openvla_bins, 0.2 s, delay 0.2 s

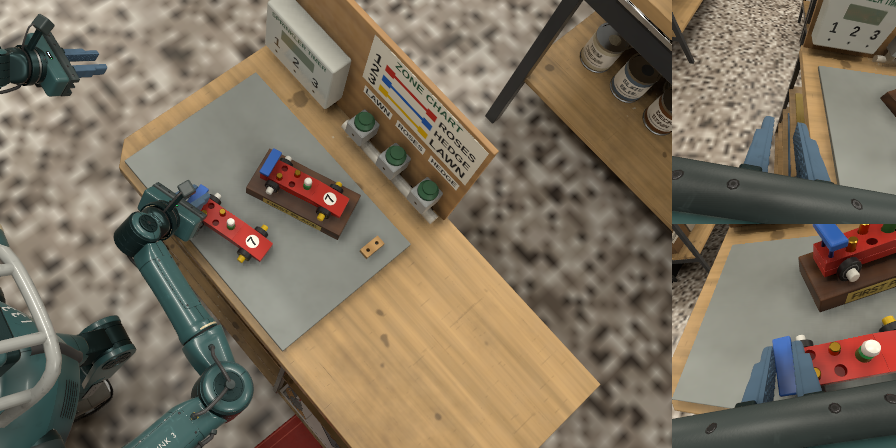R -266 -55 1428, 32 -35 88, 83 55 -8, 19. L -454 -304 1398, 59 -20 78, 54 81 -20, 23. Base. Camera 1420, 12 -33 -94

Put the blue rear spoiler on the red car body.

128 128 128 128 128 128 93 128 128 128 128 128 128 53 128 128 128
